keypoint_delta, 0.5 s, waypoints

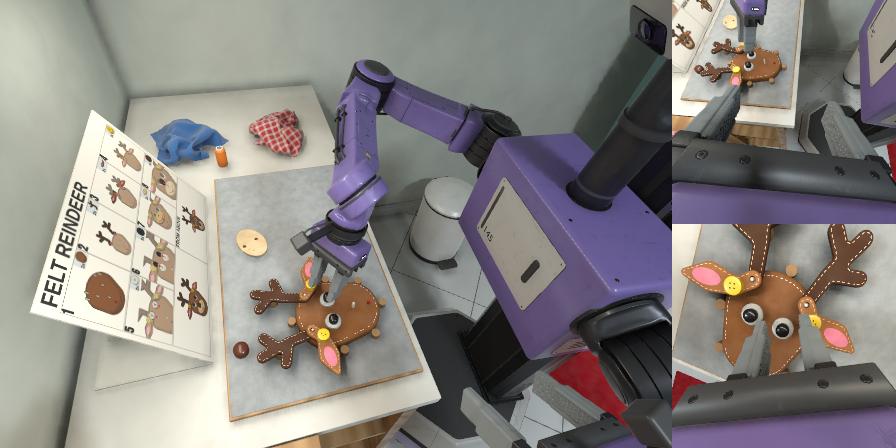R 12 576 343, -20 95 -24, -76 1 65, 35. L 220 422 117, -31 55 77, 95 18 25, 94. Base. Camera 661, 4 76 65, 100 -6 0

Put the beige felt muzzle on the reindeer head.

R438492534471505512522505575 L500500500 B500500500
